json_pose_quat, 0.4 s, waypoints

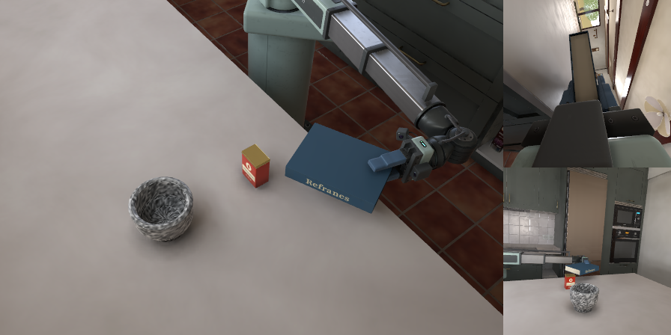R 887 293 83, 50 -86 0, 0 -1 100, 39. Camera 1509 128 837, -61 -10 -78, -17 99 1
{"arm": {"position": [0.887, 0.293, 0.083], "rotation": [0.681, 0.684, 0.182, 0.185], "gripper": 0.039}}

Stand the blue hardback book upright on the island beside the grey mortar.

{"arm": {"position": [0.903, 0.249, 0.173], "rotation": [0.521, 0.778, 0.244, 0.252], "gripper": 0.000}}
